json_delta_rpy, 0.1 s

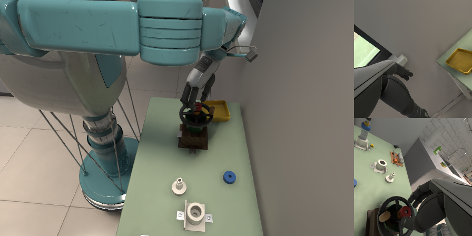R 423 -145 972, 0 0 -100, -69 -73 0, 33, tips 15 23 124, 24 70 125, 6 71 125. L 422 164 985, 0 0 -100, -100 0 0, 96, tips 15 12 123, 21 -106 124, 4 -106 125. Base. Camera 386 -591 1387, -3 67 -74, 100 8 2

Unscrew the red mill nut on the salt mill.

{"right": {"position": {"x": 0.0, "y": -0.1, "z": 1.1}, "rotation": {"roll": 0.0, "pitch": 0.0, "yaw": -11.1}, "grip": 0.35}}
